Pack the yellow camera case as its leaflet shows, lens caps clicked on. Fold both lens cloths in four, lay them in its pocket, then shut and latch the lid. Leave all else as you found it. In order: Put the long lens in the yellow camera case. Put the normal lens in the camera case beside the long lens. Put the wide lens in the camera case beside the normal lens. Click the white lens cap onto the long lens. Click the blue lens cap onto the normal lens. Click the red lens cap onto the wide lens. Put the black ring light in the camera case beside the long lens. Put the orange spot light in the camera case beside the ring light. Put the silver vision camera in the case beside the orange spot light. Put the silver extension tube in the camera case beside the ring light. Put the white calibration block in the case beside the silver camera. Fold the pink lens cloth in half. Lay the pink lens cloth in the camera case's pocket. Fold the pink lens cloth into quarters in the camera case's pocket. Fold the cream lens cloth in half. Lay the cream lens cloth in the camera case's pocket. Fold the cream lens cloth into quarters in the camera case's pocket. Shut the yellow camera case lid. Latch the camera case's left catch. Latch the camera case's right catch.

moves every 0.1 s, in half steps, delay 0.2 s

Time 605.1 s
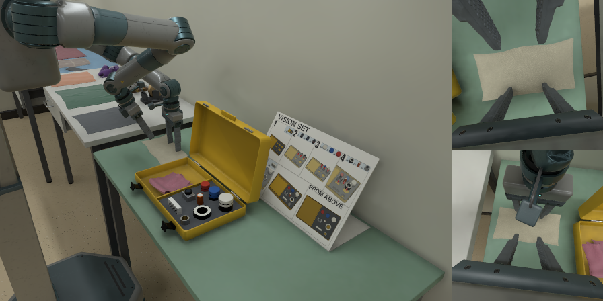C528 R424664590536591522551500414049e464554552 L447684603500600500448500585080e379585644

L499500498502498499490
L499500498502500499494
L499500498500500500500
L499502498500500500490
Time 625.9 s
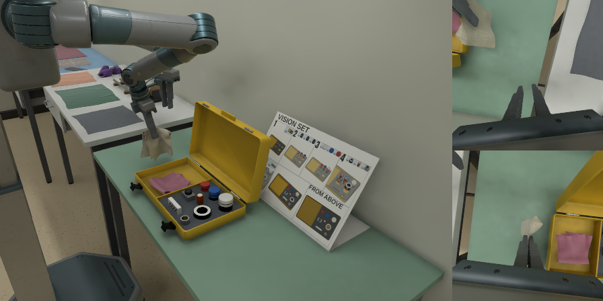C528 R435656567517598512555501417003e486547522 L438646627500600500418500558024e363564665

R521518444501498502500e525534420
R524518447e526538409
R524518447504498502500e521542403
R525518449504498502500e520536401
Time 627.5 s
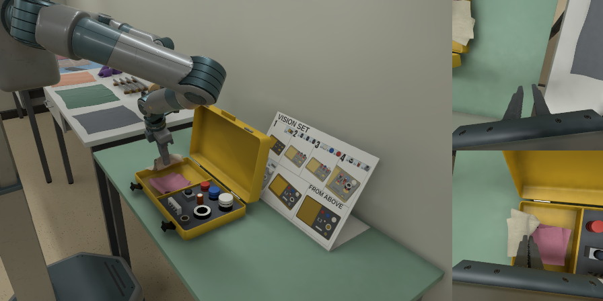C528 R451668537506596527557519420003e490564457 L438646627500600500418500558024e363564665

R510506481507500505500e488500453
hold
R501500494
hold
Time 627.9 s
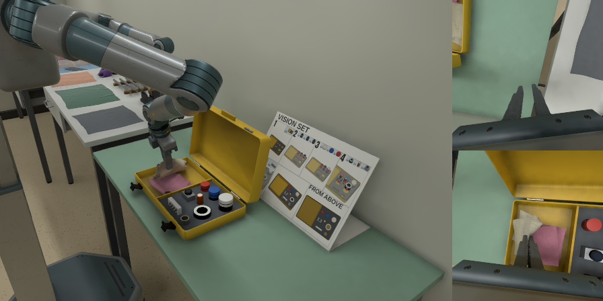C528 R453669534503595532556525421003e488564448 L438646627500600500418500558024e363564665

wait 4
R496498501
hold
hold
hold
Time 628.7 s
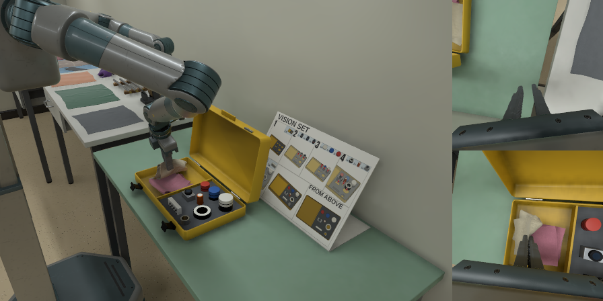C528 R453669533503595532556525421003e488564448 L438646627500600500418500558024e363564665

R499500498
R500502497501500502500
R505504493504498502500
R507506489505498503500
R511510486509498505500
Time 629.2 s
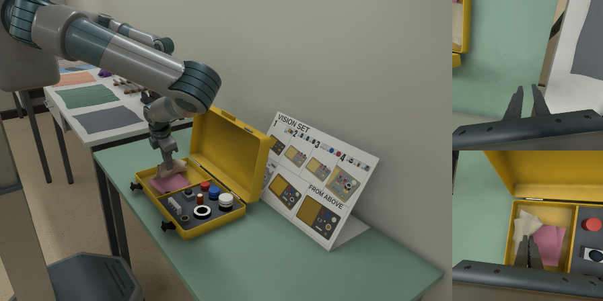C528 R453669533503595532556525421003e488564448 L438646627500600500418500558024e363564665

R515512483511498507500e486498457
R516514482511498507500e483500454
R518514480511496507500e482500453
R519514482511496507500
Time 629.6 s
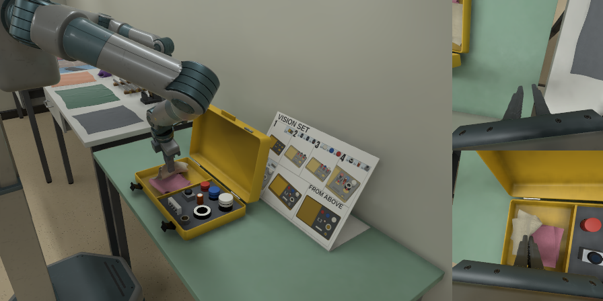C528 R455671531499593536556530423003e486563441 L438646627500600500418500558024e363564665

R523514484512496508500
R524512485512496508500
R526510487511494507500e496486483
R525508490509494508500e498488488
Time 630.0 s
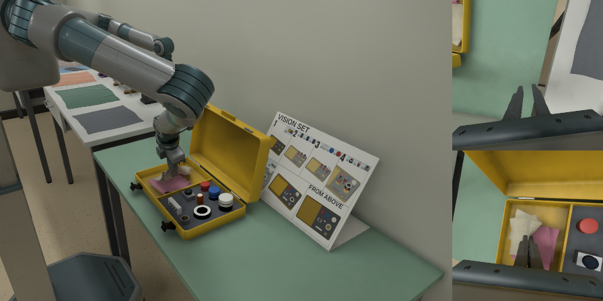C528 R459674528494591541556537426003e484562435 L438646627500600500418500558024e363564665

R526508491508494506500e501490494
R525508493508496506500
R521506494507496505500
R517504496505498503500
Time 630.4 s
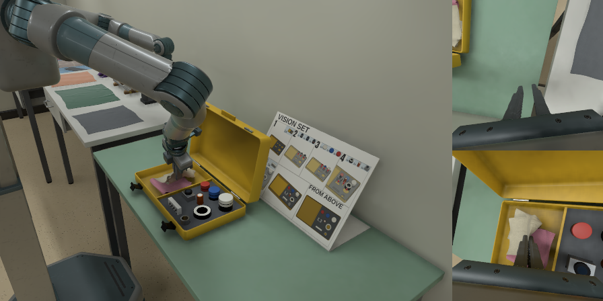C528 R463676527489588546557543430003e484560433 L438646627500600500418500558024e363564665

R512502498504498502500
hold
hold
hold
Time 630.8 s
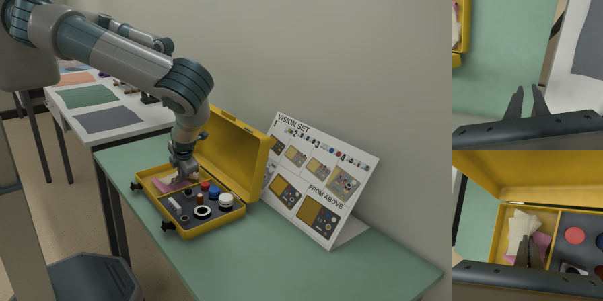C528 R466677526487587548557546432003e484559433 L438646627500600500418500558024e363564665

R497498500
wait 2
R499498498500500500510
R499496496500500500521
R501492492
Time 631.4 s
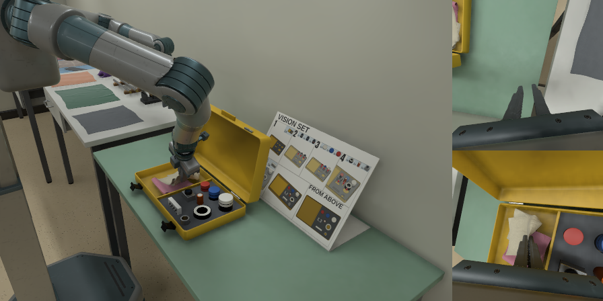C528 R466677526487587548557547432003e485559434 L438646627500600500418500558024e363564665

R503486487e499488493
R505470481e493480475
R505452475500500500505e487470459
R503436475
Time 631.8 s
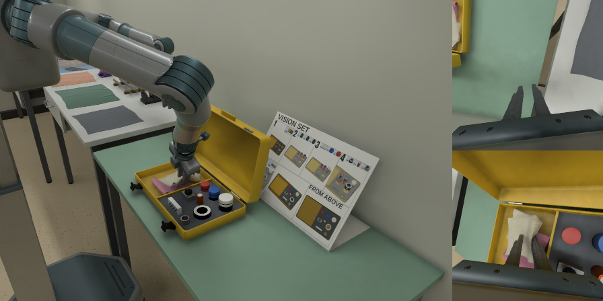C528 R467676525487587548557547432024e484557432 L438646627500600500418500558024e363564665

R498432478497504500506
R492444491492514499500
R490460503484528500507
R486476514479536499500
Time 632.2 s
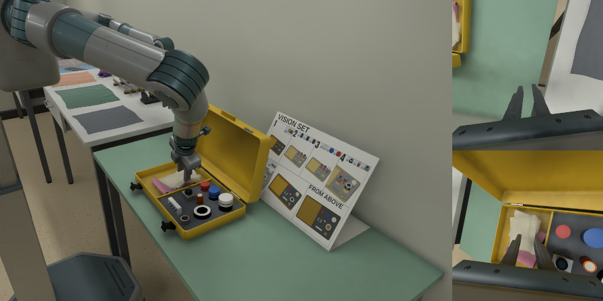C528 R468667521487587548556546431035e481552424 L438646627500600500418500558024e363564665

R485482523475542497507
R483486527475544497500
R481486531476544496506
R481488531476544496500
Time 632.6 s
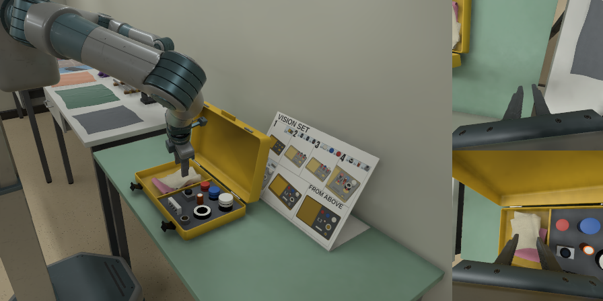C528 R466663523495592539542537417049e482555427 L438646627500600500418500558024e363564665

R480488529476544496506
R481490528476544496500
R481492528479546499505e525530591
R485496523481546502500
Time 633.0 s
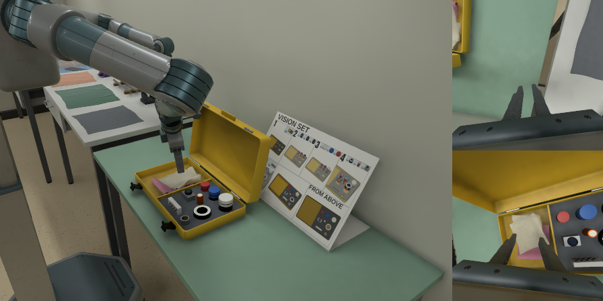C528 R464661527505596527521525406061e486561438 L438646627500600500418500558024e363564665

R487496519487548506504
R489498514491548508500
R489498512494548508504
R489498512494548508500
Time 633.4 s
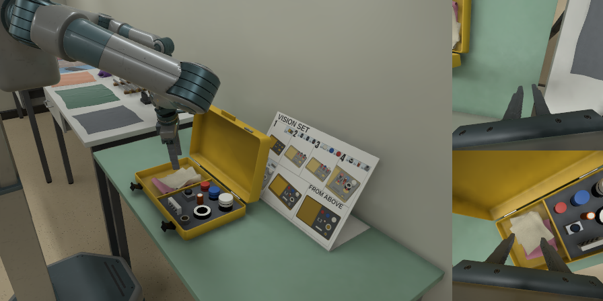C528 R462661531509598516496516401070e488565448 L438646627500600500418500558024e363564665

R490498513494548508504
R490498513494548508500
R489500514494548508504
R490500513494548508500
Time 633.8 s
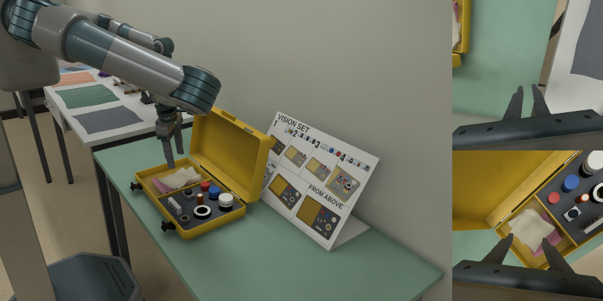C528 R460661533507599510470512405078e488568453 L438646627500600500418500558024e363564665

R490500513494548508504
R490500513494548508500e502512532
R490500513494548508503
R490500513494544508500
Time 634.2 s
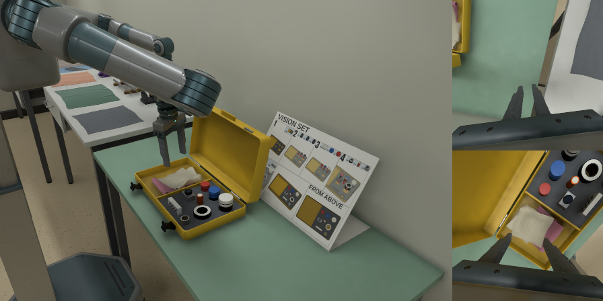C528 R459661535505600505446507416086e488571457 L438646627500600500418500558024e363564665

R492498512495538507500
R492500509497528505500
R494500505497520503500
hold
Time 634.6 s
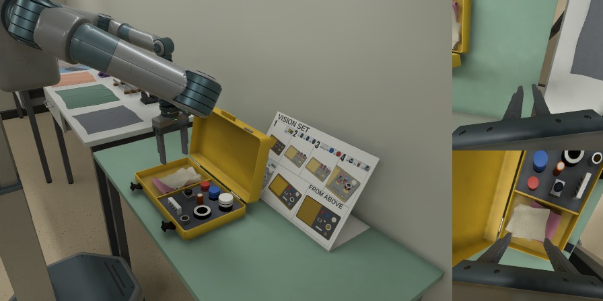C528 R458661537502600501430502429089e488572460 L438646627500600500418500558024e363564665

hold
hold
hold
R494500499500498500497
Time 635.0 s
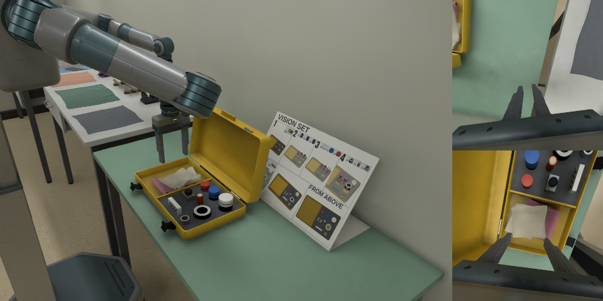C528 R458661537500600500424500435089e488573461 L438646627500600500418500558024e363564665

R492504499498494501490
R483510498500490503500
R477516498498486504487
R470522498497480503500
